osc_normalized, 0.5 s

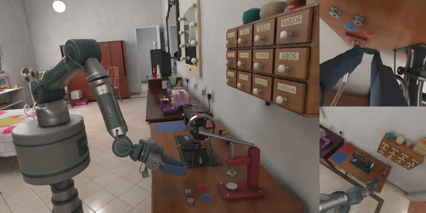R 651 -354 841, 88 3 -47, -3 100 0, 21. Camera 563 -1090 1278, 2 97 -25, 100 -5 -8

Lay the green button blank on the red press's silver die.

[0.335, -0.306, -0.015, 0.000, -0.031, -0.005, 0.64]
